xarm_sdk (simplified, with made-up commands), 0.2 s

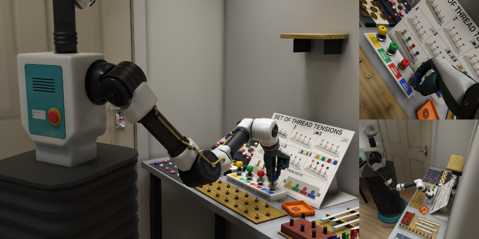R 556 -428 81, 0 0 -100, 100 -9 0, 18, tips 15 30 124, 24 63 125, 6 63 125, -10 40 62, -21 40 56. Base. Camera -954 -916 617, 85 49 -20, 50 -87 -1
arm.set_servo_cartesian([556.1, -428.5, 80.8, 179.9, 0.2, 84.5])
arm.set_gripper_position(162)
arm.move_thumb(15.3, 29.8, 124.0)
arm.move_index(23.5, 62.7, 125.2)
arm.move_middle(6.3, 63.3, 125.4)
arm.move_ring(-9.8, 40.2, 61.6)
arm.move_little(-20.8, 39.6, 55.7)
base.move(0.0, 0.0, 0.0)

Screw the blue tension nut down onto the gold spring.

arm.set_servo_cartesian([555.9, -428.4, 80.7, 179.9, 0.2, 84.6])
arm.set_gripper_position(27)
arm.move_thumb(16.3, 44.8, 119.0)
arm.move_index(22.5, 54.7, 122.2)
arm.move_middle(6.3, 54.3, 121.4)
arm.move_ring(-9.8, 40.2, 58.6)
arm.move_little(-20.9, 39.3, 54.3)
base.move(0.0, 0.1, 0.0)
